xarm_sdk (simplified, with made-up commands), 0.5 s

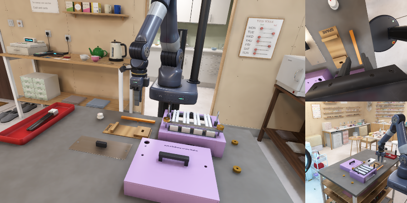R 393 -105 980, 0 0 -100, -100 -1 0, 34. Base. Camera 1094 84 1290, -91 -16 -39, -20 98 6
arm.set_servo_cartesian([393.2, -105.4, 979.7, -179.9, 0.2, -89.2])
arm.set_gripper_position(265)
base.move(0.0, 0.0, 0.0)

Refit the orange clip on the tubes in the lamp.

arm.set_servo_cartesian([391.2, -103.9, 911.9, -180.1, 0.3, -89.7])
